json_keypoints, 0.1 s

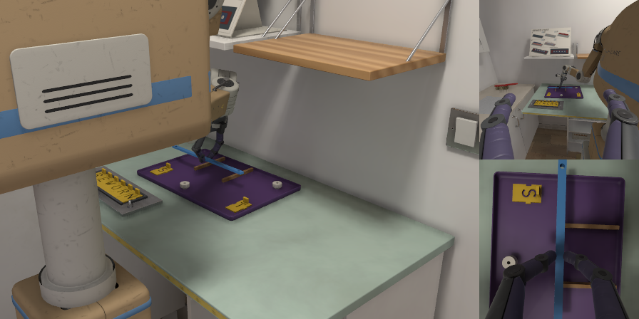R 345 -543 62, 31 1 -95, 5 -100 0, 8, tips 0 -12 146, 0 13 147. L 249 231 445, 12 -99 -7, -99 -12 2, 126, tips 0 75 146, 0 -74 147. Base. Camera -781 311 614, 70 -61 -37, -66 -75 -1
{"right": {"points": [307.4, -544.7, 176.2, 343.9, -529.1, 62.1, 345.2, -557.1, 62.1], "thumb": [0.0, -11.7, 145.8], "index": [0.0, 12.9, 146.8]}, "left": {"points": [234.8, 349.7, 453.1, 176.9, 221.9, 445.8, 321.9, 239.9, 443.5], "thumb": [0.0, 74.6, 146.0], "index": [0.0, -74.1, 146.5]}, "base": [0.0, 0.0, 0.000]}

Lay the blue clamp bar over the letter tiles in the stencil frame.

{"right": {"points": [324.1, -498.5, 183.9, 360.1, -486.8, 69.6, 360.9, -506.8, 69.6], "thumb": [0.0, -5.5, 143.3], "index": [0.0, 4.5, 143.4]}, "left": {"points": [234.9, 350.2, 453.0, 177.0, 222.4, 445.7, 322.0, 240.4, 443.4]}}
